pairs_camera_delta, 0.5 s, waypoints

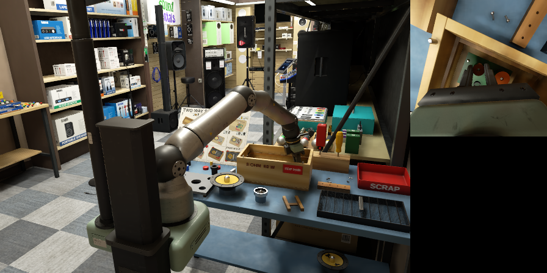R 436 135 1452, 28 91 32, 11 30 -95, 26. Base. Camera 655, -4 -95 -31

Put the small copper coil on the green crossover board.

position x=+0 y=+19 z=+6 grip=-26 | base forward=+0 left=+0 turn_left=+0.0
